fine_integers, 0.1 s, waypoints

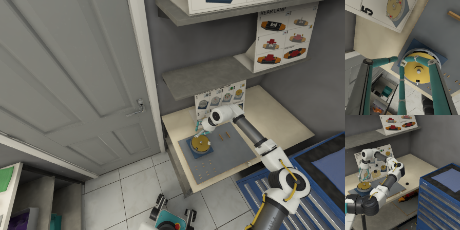R 638 28 103, 3 27 -96, -72 -66 -21, 23, tips 0 -22 200, 15 6 199, -15 6 198. Base. Camera 186 23 919, 53 23 -82, 39 -92 0
63820,2818,10332,-26397,11391,1123,2348,0,-2236,19975,1476,607,19861,-1473,649,19800,0,0,0

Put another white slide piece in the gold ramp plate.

63825,2786,10060,-26081,11958,867,954,0,-2257,19980,716,523,19678,-768,588,19593,24,39,5
